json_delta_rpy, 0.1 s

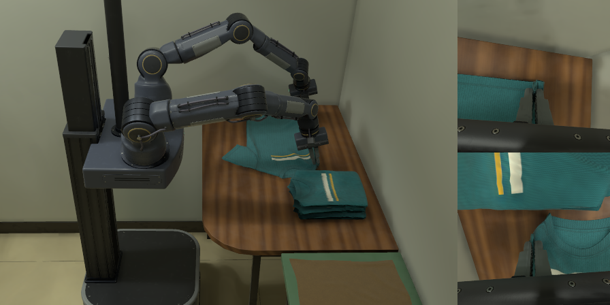R 659 -30 60, 28 0 -96, -96 -1 -28, 4. L 683 391 60, 26 38 -89, 96 0 27, 4. Base. Camera 267 -1585 1163, 4 82 -57, 100 -3 3

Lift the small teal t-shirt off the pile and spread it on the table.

{"right": {"position": {"x": 7.6, "y": 0.0, "z": -6.7}, "rotation": {"roll": 0.0, "pitch": -0.4, "yaw": 0.0}, "grip": 0.00}, "left": {"position": {"x": 7.7, "y": -0.1, "z": -6.9}, "rotation": {"roll": -0.1, "pitch": -0.4, "yaw": 0.0}, "grip": 0.00}}
